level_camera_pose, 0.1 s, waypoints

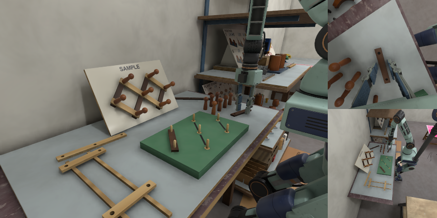R 375 316 837, 1 100 0, 55 0 -83, 36. Base. Camera 1073, 0 36 93, 100 0 0
R594579459501600500555500417036 B500500500

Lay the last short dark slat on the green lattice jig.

R594579459501600500555500417000
